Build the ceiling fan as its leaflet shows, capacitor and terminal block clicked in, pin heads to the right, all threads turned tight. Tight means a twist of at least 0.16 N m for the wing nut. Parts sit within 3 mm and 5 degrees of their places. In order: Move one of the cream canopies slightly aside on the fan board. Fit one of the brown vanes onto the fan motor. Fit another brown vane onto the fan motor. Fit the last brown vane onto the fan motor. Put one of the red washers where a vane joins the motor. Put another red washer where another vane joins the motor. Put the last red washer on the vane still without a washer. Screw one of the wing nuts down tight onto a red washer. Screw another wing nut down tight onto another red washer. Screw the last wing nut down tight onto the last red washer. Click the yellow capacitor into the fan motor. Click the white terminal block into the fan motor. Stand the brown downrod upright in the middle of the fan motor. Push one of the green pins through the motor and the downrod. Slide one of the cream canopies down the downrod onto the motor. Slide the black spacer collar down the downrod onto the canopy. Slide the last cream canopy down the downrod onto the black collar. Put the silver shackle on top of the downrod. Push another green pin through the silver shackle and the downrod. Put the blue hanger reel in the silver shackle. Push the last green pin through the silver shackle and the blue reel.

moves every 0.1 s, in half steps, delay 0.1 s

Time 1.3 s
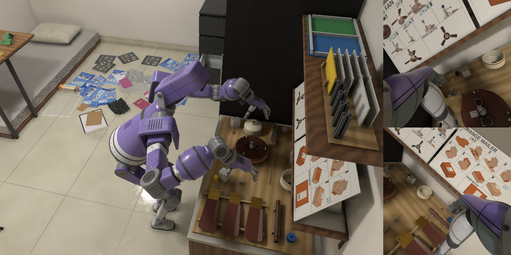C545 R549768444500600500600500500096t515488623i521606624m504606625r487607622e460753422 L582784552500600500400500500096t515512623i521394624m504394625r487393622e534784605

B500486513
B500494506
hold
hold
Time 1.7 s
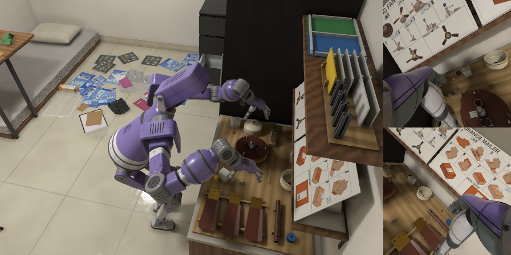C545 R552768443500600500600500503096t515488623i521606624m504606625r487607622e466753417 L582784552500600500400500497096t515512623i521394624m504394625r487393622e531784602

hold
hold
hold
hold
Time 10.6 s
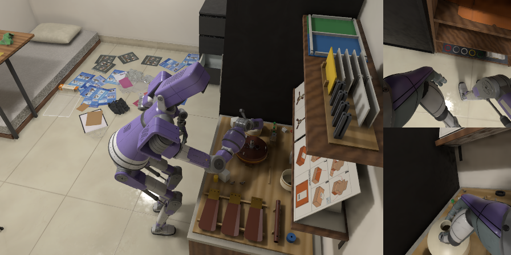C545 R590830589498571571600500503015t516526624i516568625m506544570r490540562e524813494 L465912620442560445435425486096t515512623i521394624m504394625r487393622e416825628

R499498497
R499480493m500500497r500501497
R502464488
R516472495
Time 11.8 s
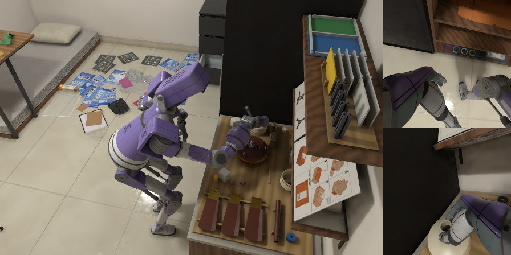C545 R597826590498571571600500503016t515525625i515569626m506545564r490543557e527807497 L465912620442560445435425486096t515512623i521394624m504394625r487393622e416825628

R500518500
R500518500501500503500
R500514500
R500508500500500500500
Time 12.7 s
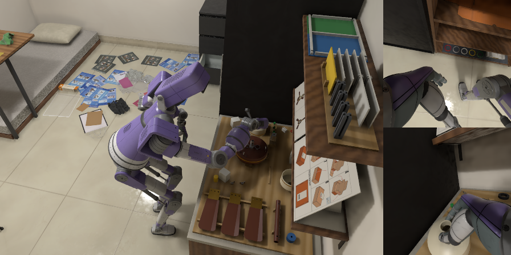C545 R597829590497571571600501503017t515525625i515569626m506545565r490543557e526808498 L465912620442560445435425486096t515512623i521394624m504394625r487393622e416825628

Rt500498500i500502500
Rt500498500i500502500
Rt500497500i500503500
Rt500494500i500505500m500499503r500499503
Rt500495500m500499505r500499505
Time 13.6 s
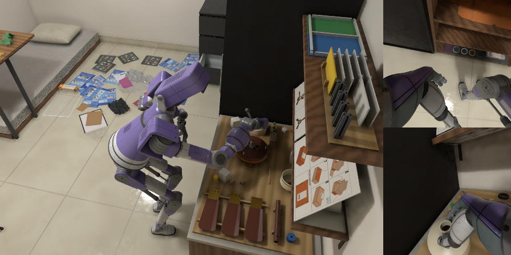C545 R597829590497571570600502503027t514518625i515576626m506543572r490541564e526808498 L465912620442560445435425486096t515512623i521394624m504394625r487393622e416825628

hold
hold
R500482500
R500466500
R501460498
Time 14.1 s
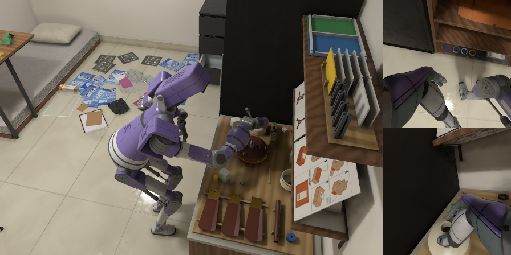C545 R597827590497571571600502503026t515518625i515576626m506543574r490541566e526808498 L465912620442560445435425486096t515512623i521394624m504394625r487393622e416825628

R500468500
R500482500
hold
R500498500
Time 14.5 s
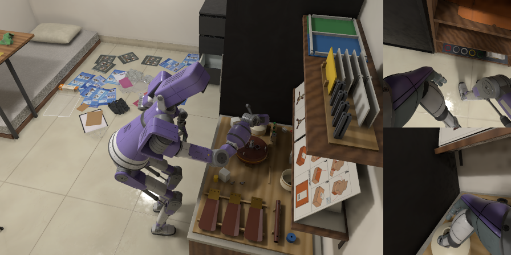C545 R597822590497571570600502503026t515518625i515576626m506543574r490541566e528805498 L465912620442560445435425486096t515512623i521394624m504394625r487393622e416825628

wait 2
Rt500497500i500504500m500500504r500499501
Rt500488501i502514501m499505522r500498514
Rt500477500i504522500m498527543r499508538
Rt500474498i505522499m497552544r497546553
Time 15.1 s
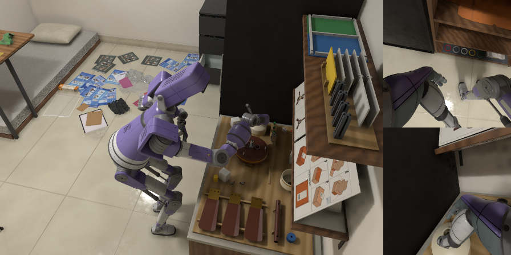C545 R597821590497571571600502503033t515515625i515581626m506543581r490539569e528805498 L465912620442560445435425486096t515512623i521394624m504394625r487393622e416825628

Rt500481497i504516498m499555527r498562540
Rm500538508r499551516
Ri501503499m500517500r500528500
Rr500512498
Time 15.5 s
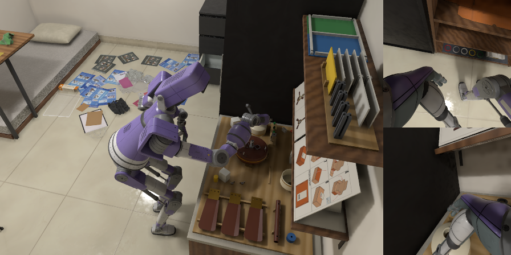C545 R597821590497571570600502503096t515489623i521604625m504601626r488595623e528805498 L465912620442560445435425486096t515512623i521394624m504394625r487393622e416825628

Rm500502500
hold
hold
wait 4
R496492477496502500500t500509502i500496501m500496500r500496500
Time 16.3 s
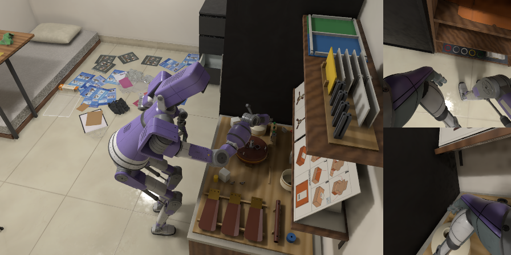C545 R597821590497571570600502503096t515488623i521605625m504607626r488606621e528805498 L465912620442560445435425486096t515512623i521394624m504394625r487393622e416825628

R492484452489502499500i500495501m500490500r500494500
R486476424484502500500t500508501m500490500e505488437
R481474405481502501500m500496500r500495500e503482424
R480474391477504501500m500498500r500495500e499480418
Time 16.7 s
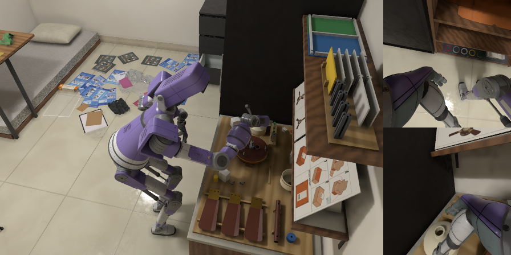C545 R596818580498576566600501502086t515496625i521596627m504598625r488601621e528804490 L465912620442560445435425486096t515512623i521394624m504394625r487393622e416825628

R480474387475504500500e494478419
R478478386475504500500t500504501i500506499e491476420
R479480384476504503500t500518501i500498500m500495500e486474422
R478488386476504503500t500499500i500503499m501500500e481476426
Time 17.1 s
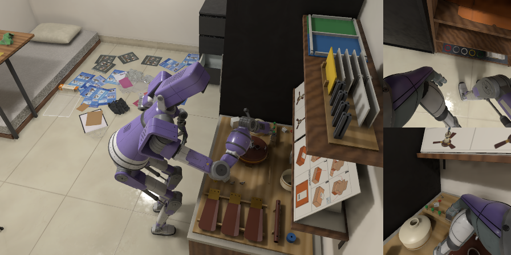C545 R592813555501586552600500498083t515498625i521597627m504596625r488596621e527800472 L465912620442560445435425486096t515512623i521394624m504394625r487393622e416825628

R479490388476502503500i500499499m500501500e477476429
R481494401478502502500e476478439
R486498417481502501500t500497500
R488502425483502502500t500513501i500496501m500496500
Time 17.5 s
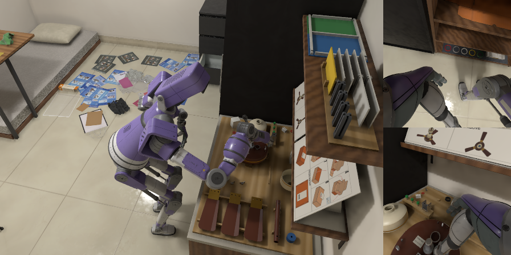C545 R588811531501593537600501495083t515499625i521596626m504596626r488596621e523796457 L465912620442560445435425486096t515512623i521394624m504394625r487393622e416825628

R486504429485502503500t500500499i500499500m500500499
R483506414480504503500t500505500i500496500m500498500
R481510396478504502500t500492499i500502499m500502500
R480514387476504503500
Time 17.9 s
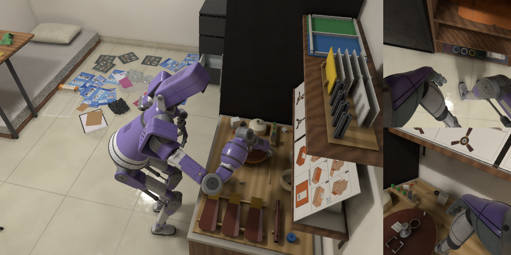C545 R585812514501597524600501493077t515503625i521594626m504594625r488596621e517793447 L465912620442560445435425486096t515512623i521394624m504394625r487393622e416825628

R480518387476504503500e450478441
R479522388476504503500
R479524388476504503500
R481530389476504503500
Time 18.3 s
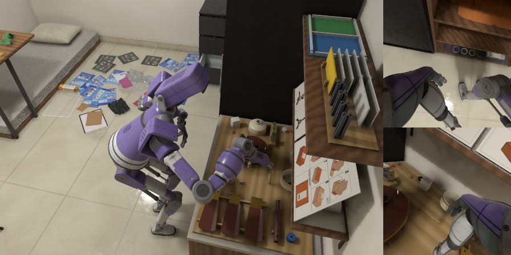C545 R581816488500600506599500489083t515498625i521596625m504596625r488596621e506789434 L465912620442560445435425486096t515512623i521394624m504394625r487393622e416825628

R481534392477504504500
R481538392477504504500
R481540392476504503500
R480542398477504504500e454480475
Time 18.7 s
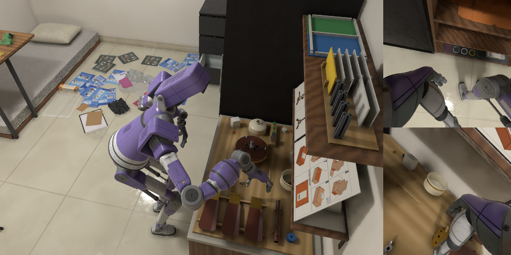C545 R577823464498599489599500487083t515498625i521596625m504596625r488596621e494786426 L465912620442560445435425486096t515512623i521394624m504394625r487393622e416825628

R483540409480504503500
R489530432486504501500
R493522455490502501500
R496512477
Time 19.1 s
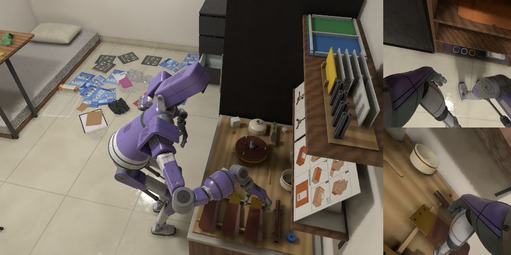C545 R573831444496597475599500484083t515498625i521596625m504596625r488596621e486783421 L465912620442560445435425486096t515512623i521394624m504394625r487393622e416825628

R499504493
hold
hold
R498514499
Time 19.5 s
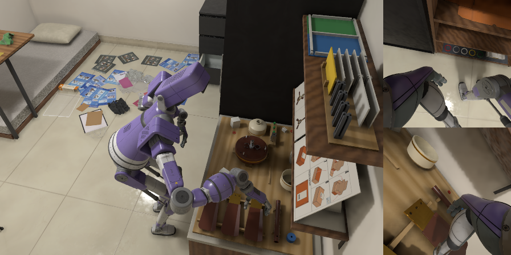C545 R573833441496596473599500484083t515498625i521596625m504596625r488596621e485783421 L465912620442560445435425486096t515512623i521394624m504394625r487393622e416825628

R497530496
R498538495
R498536495
R499530497
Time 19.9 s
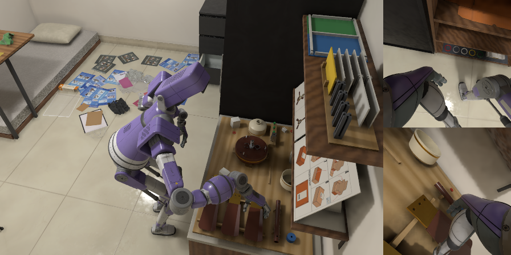C545 R573839440496596473599500483083t515498625i521596625m504596625r488596621e484784421 L465912620442560445435425486096t515512623i521394624m504394625r487393622e416825628

R499524497
R499514497
hold
R500500500
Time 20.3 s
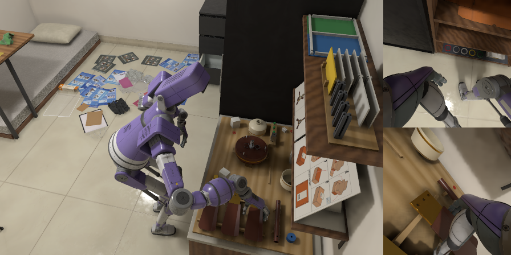C545 R572843439496596473599500484083t515498625i521596625m504596625r488596621e484786421 L465912620442560445435425486096t515512623i521394624m504394625r487393622e416825628

hold
Rt501506500
Rt502514501
Rt501514502
Rt501515501
Rt501516500
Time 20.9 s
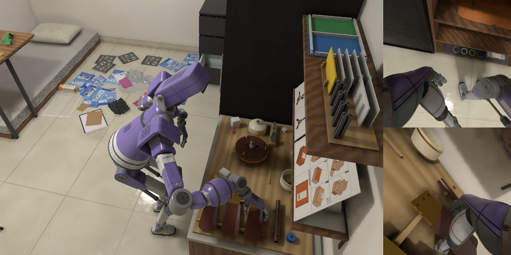C545 R572843440496596473599500484072t516509626i521596625m504596625r488596621e484786421 L465912620442560445435425486096t515512623i521394624m504394625r487393622e416825628

Rt501516499
Rt500515499
Rt499515499
Rt498515499i500496501
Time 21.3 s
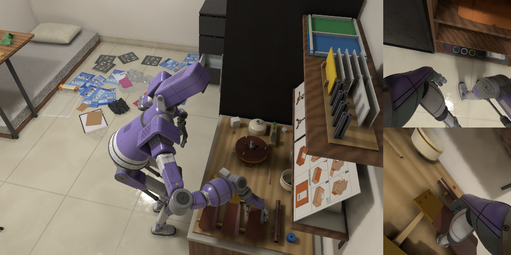C545 R572843440496596473599500484065t518518626i521599625m504597625r488598621e484786421 L465912620442560445435425486096t515512623i521394624m504394625r487393622e416825628

Rt497515498
Rt497515498
hold
hold
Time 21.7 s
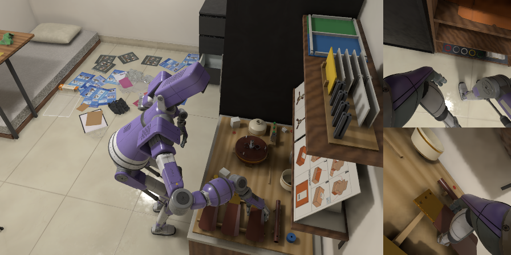C545 R572843440496596473599500484065t516520627i521601624m504599625r487600621e484786421 L465912620442560445435425486096t515512623i521394624m504394625r487393622e416825628

R501476503
R503452511497498501500
R517438536497484501500
R532434563500470500500
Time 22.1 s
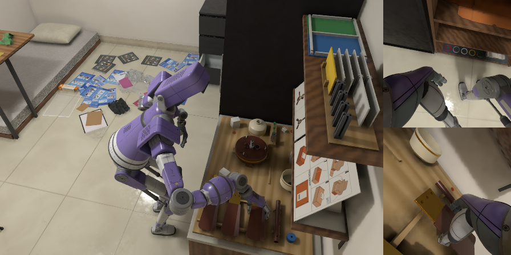C545 R573838440496596473599500484065t515520627i520601624m504599625r487600621e485785421 L465912620442560445435425486096t515512623i521394624m504394625r487393622e416825628

R541436579500460500500
R549440590498454499500e556502526
R550448596497452501500e561500531
R551454598497450501500
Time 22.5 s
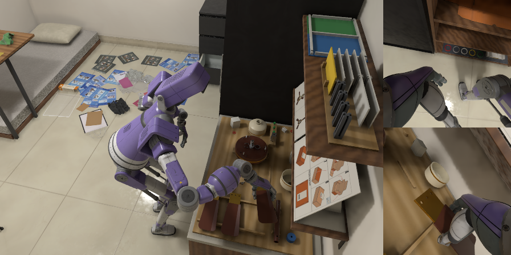C545 R581825456503596472599500511065t515520627i520601624m504599625r487600621e493785425 L465912620442560445435425486096t515512623i521394624m504394625r487393622e416825628

R551462598500448500500
R551470598501448498500
R551478594499452497500
R548486588498456499500
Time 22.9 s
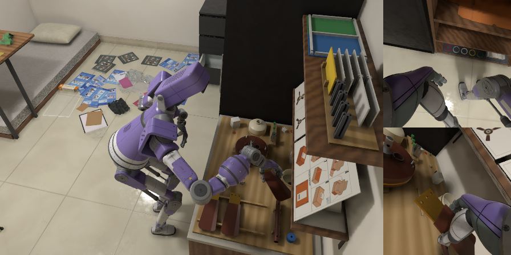C545 R592816478514596474588500548065t515520627i520601624m504599625r487600621e507786434 L465912620442560445435425486096t515512623i521394624m504394625r487393622e416825628

R540494574498462499500
R533498561499468497500
R534502567499464497500
R543508580501458498500
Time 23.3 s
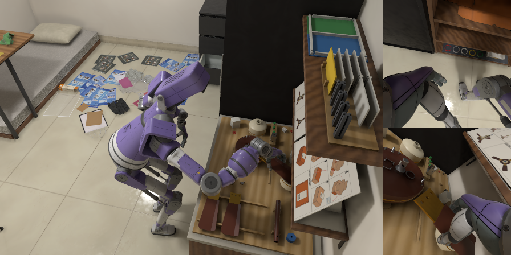C545 R601814495521595478570501571065t515520627i520601624m504599625r487600621e518786445 L465912620442560445435425486096t515512623i521394624m504394625r487393622e416825628

R550518593501452498500
R552524597499450497500
R549530590499452497500
R546530579499458497500
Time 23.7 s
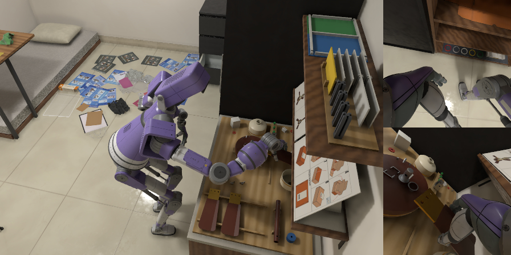C545 R612818515528595487542500591065t515520627i520601624m504599625r487600621e528787462 L465912620442560445435425486096t515512623i521394624m504394625r487393622e416825628

R536528560499468497500
R524520540499478497500
R511510517
R503502504
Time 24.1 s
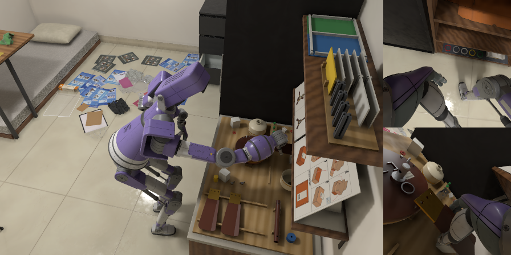C545 R619824529531595494518500598065t515520627i520601624m504599625r487600621e535784482 L465912620442560445435425486096t515512623i521394624m504394625r487393622e416825628

hold
hold
hold
R500504500498500499500
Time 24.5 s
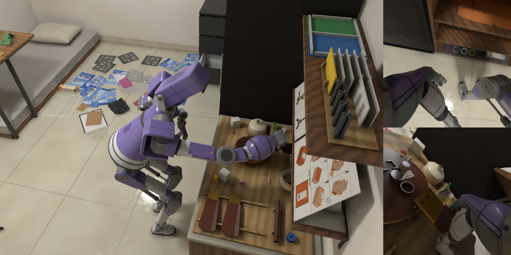C545 R619824529532595494517500599065t515520627i520601624m504599625r487600621e535784483 L465912620442560445435425486096t515512623i521394624m504394625r487393622e416825628

R500508500
R500512500
R500512500498500499500
R500512500
